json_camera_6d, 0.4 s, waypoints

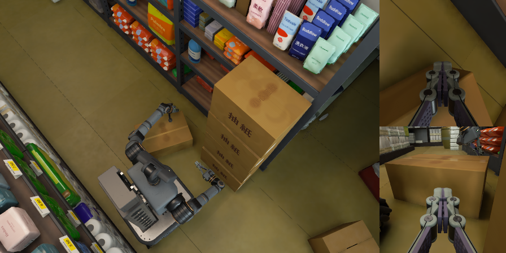R 54 276 2159, -69 -67 28, 72 -60 34, 0. L -105 -129 2361, 38 3 93, 92 -8 -38, 0. Camera 2277, 1 -41 -91
{"right": {"position": [0.054, 0.276, 2.159], "rotation": [0.061, -0.436, -0.898, 0.724, -0.600, 0.340], "gripper": 0.000}, "left": {"position": [-0.105, -0.129, 2.361], "rotation": [-0.066, -0.996, 0.057, 0.923, -0.083, -0.375], "gripper": 0.000}}

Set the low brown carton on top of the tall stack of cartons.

{"right": {"position": [0.054, 0.275, 2.160], "rotation": [0.051, -0.430, -0.902, 0.722, -0.608, 0.331], "gripper": 0.000}, "left": {"position": [-0.096, -0.119, 2.361], "rotation": [-0.039, -0.997, 0.067, 0.923, -0.062, -0.380], "gripper": 0.000}}
